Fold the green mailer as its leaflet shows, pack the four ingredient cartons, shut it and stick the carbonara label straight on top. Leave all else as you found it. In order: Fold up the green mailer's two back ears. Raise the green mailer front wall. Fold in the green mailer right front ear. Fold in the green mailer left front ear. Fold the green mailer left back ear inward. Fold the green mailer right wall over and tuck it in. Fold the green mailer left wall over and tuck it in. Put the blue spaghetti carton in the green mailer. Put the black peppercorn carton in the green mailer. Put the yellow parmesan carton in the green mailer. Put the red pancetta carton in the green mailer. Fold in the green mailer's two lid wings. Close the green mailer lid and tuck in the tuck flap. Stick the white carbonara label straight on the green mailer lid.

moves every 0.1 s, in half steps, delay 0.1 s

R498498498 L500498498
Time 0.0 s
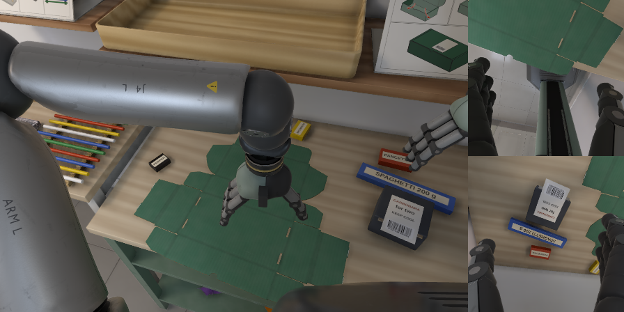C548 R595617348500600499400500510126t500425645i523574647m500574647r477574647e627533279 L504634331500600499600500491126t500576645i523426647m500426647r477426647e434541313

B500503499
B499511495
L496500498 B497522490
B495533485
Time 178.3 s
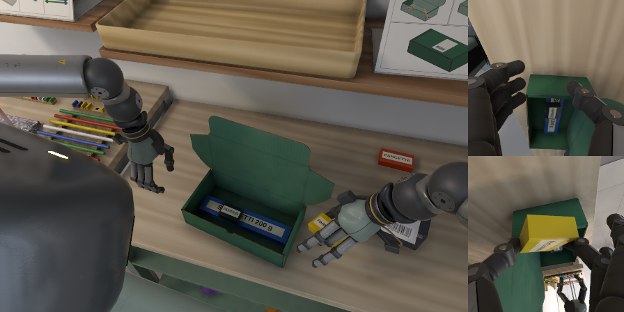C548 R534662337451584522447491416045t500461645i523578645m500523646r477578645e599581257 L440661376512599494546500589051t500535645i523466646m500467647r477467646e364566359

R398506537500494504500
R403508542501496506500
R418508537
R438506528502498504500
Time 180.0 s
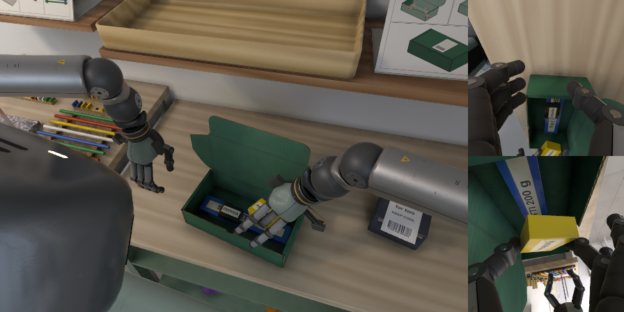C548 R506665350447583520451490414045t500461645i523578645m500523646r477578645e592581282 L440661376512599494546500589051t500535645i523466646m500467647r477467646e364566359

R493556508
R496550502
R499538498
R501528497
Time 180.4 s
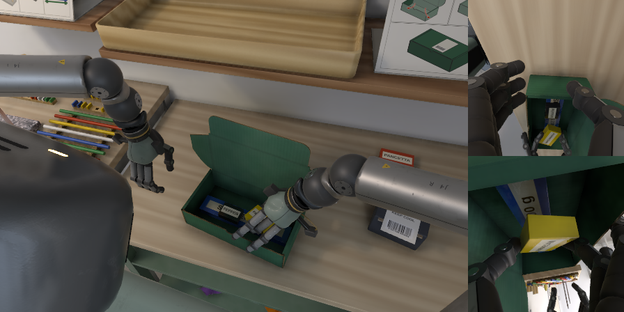C548 R504677352447583520451489413045t500461645i523579644m500523646r477578645e590586287 L440661376512599494546500589051t500535645i523466646m500467647r477467646e364566359

R502524499t500518497m500478493
R503518501t500506499i500496502m500492498
Rt500499500i500497502m500499500
Ri500497502m500500499
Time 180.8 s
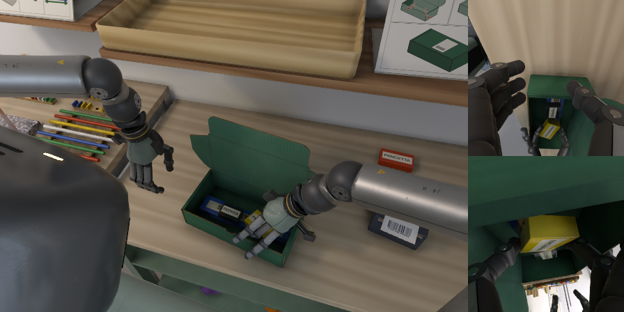C548 R504681351447583519451488414046t500460645i523586640m500524647r477578645e589588289 L440661375512599494546500589051t500535645i523466646m500467647r477467646e364566359

R503508501t500499500i500497502
Rm500500499
Rt500497500m500503500
Rt500493500i500497502m500510500r500508496
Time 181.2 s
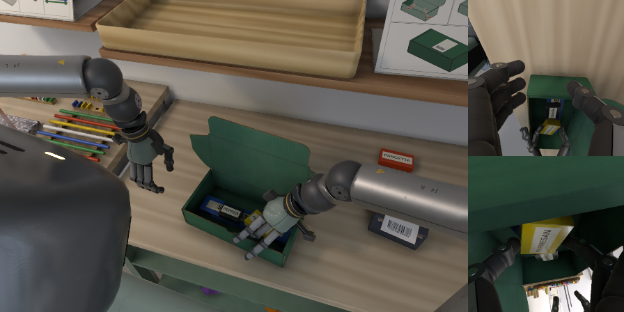C548 R504682352448583519451488414049t500459645i523589638m500525646r477578645e589588289 L440661376512599494546500589051t500535645i523466646m500467647r477467646e364566359

R503498497i500501500m500513500r500514492
R506468493t500496500i500508495r500517489
R512438488t500499500i500508495r500515490
R525434478499498494500t500497500i500510492m500506500r500511492e507454473
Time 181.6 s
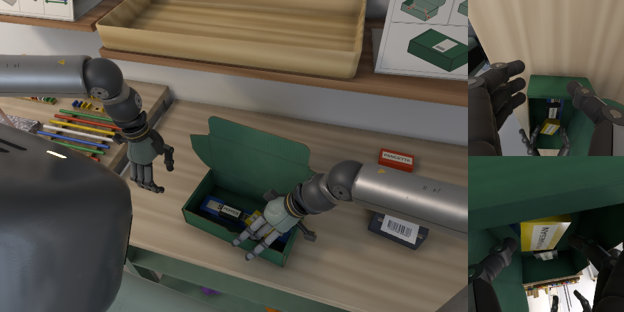C548 R504679351448583519450489414065t500453645i523592638m500536646r477589639e590587288 L440661376512599494546500589051t500535645i523466646m500467647r477467646e364567359

R540450467494498483500t500494500i500507494m500508500r500507495
R560458457489502476500t500491500m500511500r500505496
R576460454488510473500t500489500i500503498m500512500
R585470455489530481500t500487500m500512500r500502498
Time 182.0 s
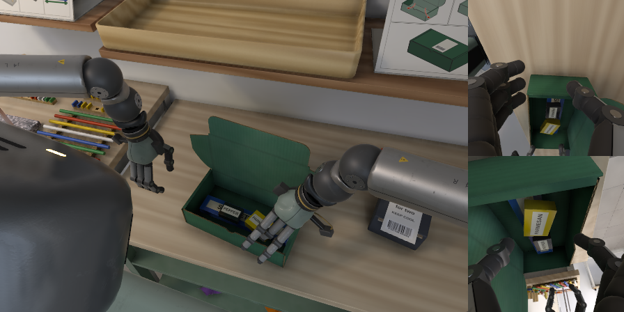C548 R513668345456589516449491414077t500449645i523601630m500544646r477600631e592577281 L440661376512599494546500589051t500535645i523466646m500467647r477467646e364566359

R587484460493548490500t500488500m500512500e526496422
R589490464496558495500t500489500m500512500r500501499e526508413
R591488467497560497500t500487500m500512500e522514413
R595484472494556496500t500489500m500512500e514514425
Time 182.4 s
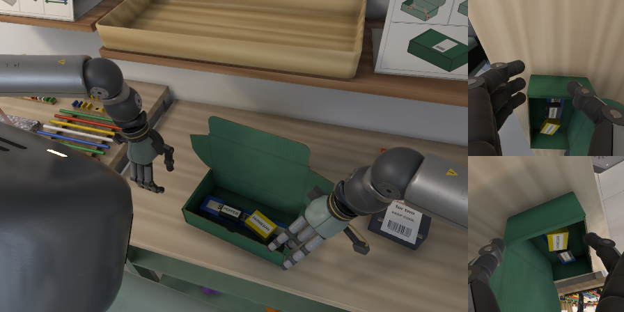C548 R532663337471593522425492435105t500436645i523603629m500558646r477602629e597575264 L440661376512599494546500589051t500535645i523466646m500467647r477467646e364566359

R601480480491550495500m500511500e509510439
R602482497494540496500t500496500e504508456
R603486514497532497500m500504500
R600494531500526500500
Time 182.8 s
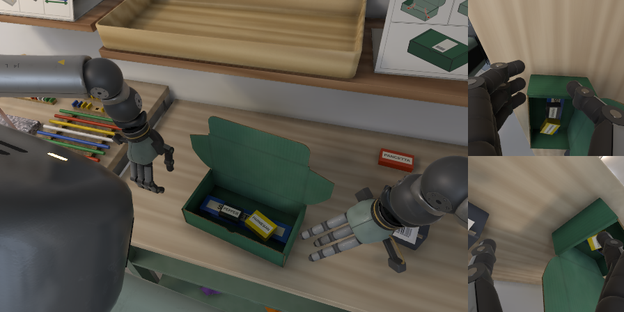C548 R557660333483595527405491470126t500425645i523603629m500573646r477603629e600579247 L440661376512599494546500589051t500535645i523466646m500467647r477467646e364567359

R596498546507524501500
R580504560515526500500
R566506569522530501500
R546506571527534501500
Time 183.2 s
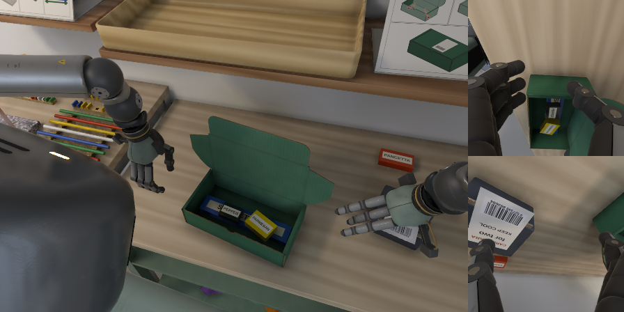C548 R575660343487593534401491486126t500424645i523603629m500574646r477603629e600581246 L440661376512599494546500589051t500535645i523466646m500467647r477467646e364566359

R531506572529536500500e501508513
R520506572530538497500e499502527
R514508575527540497500
R512510580523542496500
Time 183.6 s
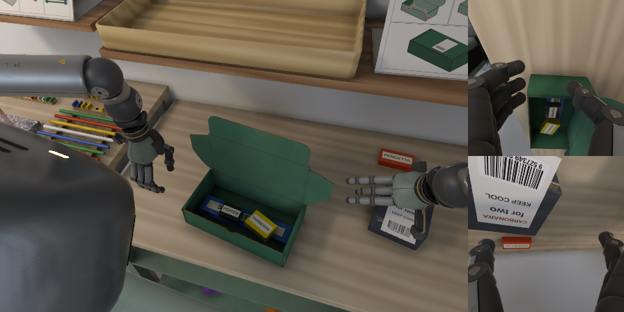C548 R584662358499585553401492511126t500424645i523603629m500574646r477603629e600583249 L440661376512599494546500589051t500535645i523466646m500467647r477467646e364566359

R514512584519544498500
R517516587514546496500
R523522589511546495500e467494621
R534530588511544495500
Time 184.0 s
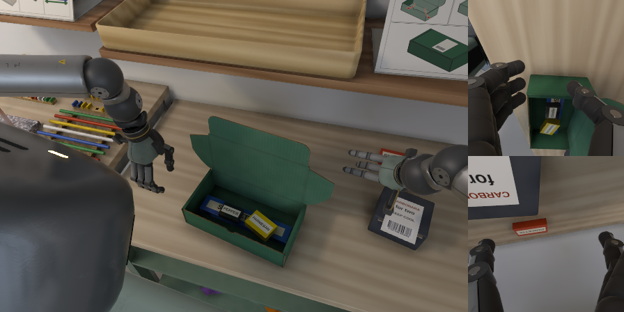C548 R590665376521577560410491542126t500424645i523603629m500574646r477603629e598583266 L440661376512599494546500589051t500535645i523466646m500467647r477467646e364566359

R544540583509538496500
R553550577506526495500
R556550569506516495500
R545542554
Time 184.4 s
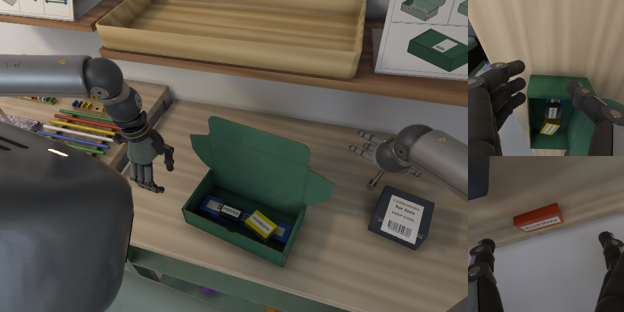C548 R601674395540573556424492565126t500424645i523603629m500574646r477603629e590587288 L440661376512599494546500589051t500535645i523466646m500467647r477467646e364566358

R528530538e473522543
R512516521e483514530
hold
hold
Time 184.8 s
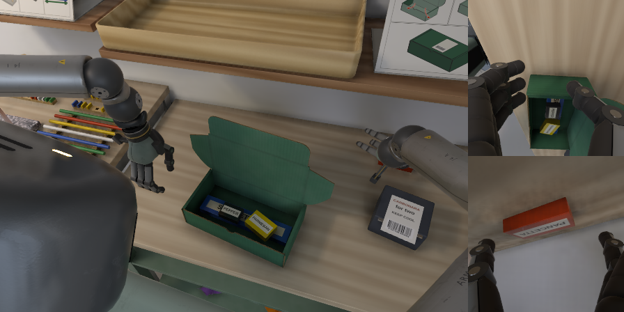C548 R609681404542572556426492567126t500424645i523603629m500574646r477603629e585593296 L440661376512599494546500589051t500535645i523466646m500467647r477467646e363567358

hold
hold
hold
hold
hold
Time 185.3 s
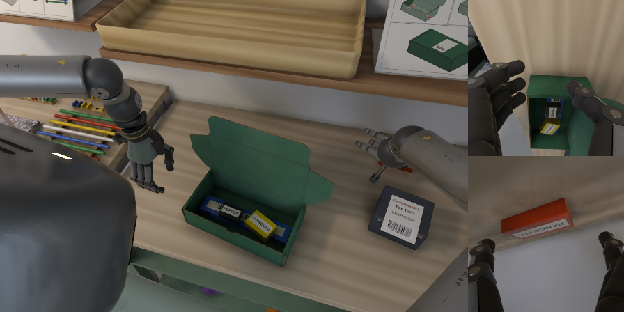C548 R609681404542571556426492567126t500424645i523603629m500574646r477603629e585593296 L440661376512599494546500589051t500535645i523466646m500467647r477467646e364567358

R498498496
hold
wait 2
R512516508
R525534515t500502500m500497500
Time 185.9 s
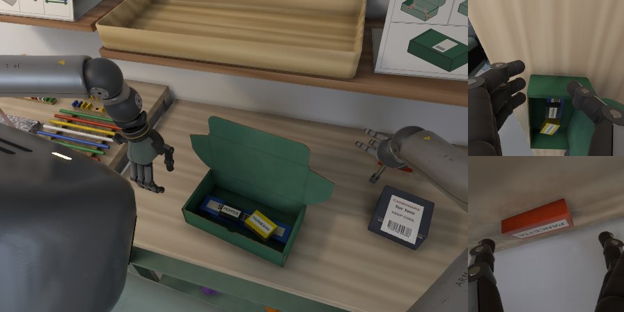C548 R608681404542571556426491567126t500424645i523603629m500574646r477603629e585593296 L440661376512599494546500589051t500535645i523466646m500467647r477467646e364567358

R520540515t500505500m500494500
R510530508t500508500m500491500
R503516501t500510500m500490500
Rt500512500m500489500
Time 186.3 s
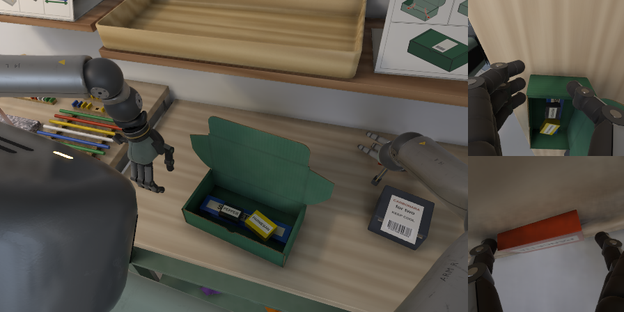C548 R613688407543571556426492567123t500427645i523603629m500568647r477603629e582598300 L440661376512599494546500589051t500535645i523466646m500467647r477467646e364567358

Rt500512501m500489500
Rt500512501m500489500
Rt500511501m500499500
Rt500511501m500502500
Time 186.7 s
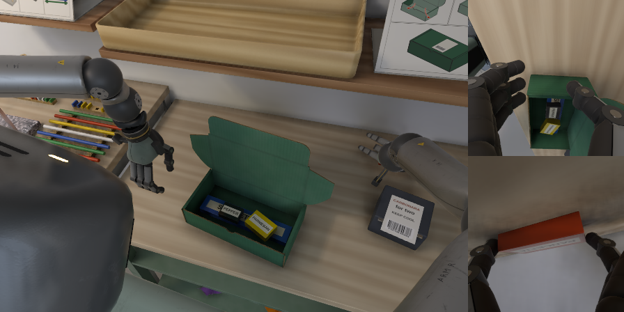C548 R613688406543571555426493567105t500433644i523603629m500556646r477603629e582599300 L440661376512599494546500589051t500535645i523466646m500467647r477467646e364567358

Rt500505501m500497500
Rt500508503i500498501m500483501r500497503
Rt500516503i500495504m500469498r500494505
Rt500524503i500494505m500462496
